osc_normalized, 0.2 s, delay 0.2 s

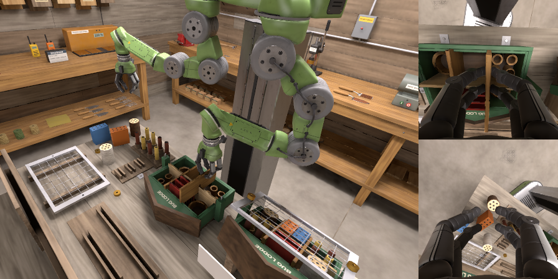R 306 -531 1063, 0 0 -100, -78 63 0, 25, tips 18 -21 146, 18 21 147, -18 21 147, -18 -20 147. L 183 87 938, -1 -2 -100, -26 96 -2, 2, tips 18 9 146, 18 -9 146, -18 -9 146, -18 9 146. Base. Camera 576 656 1581, -46 -68 -57, -85 52 7

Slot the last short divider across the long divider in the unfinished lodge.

[0.000, 0.000, 0.000, 0.000, 0.000, 0.000, 0.60, 0.000, 0.000, 0.000, 0.000, 0.000, 0.000, 0.000, 0.000, 0.000, 0.000, 0.000, 0.000, 0.007, 0.003, -0.060, -0.005, -0.007, 0.000, 1.00, 0.000, 0.000, 0.000, 0.000, 0.000, 0.000, 0.000, 0.000, 0.000, 0.000, 0.000, 0.000, 0.000, 0.000, 0.000]
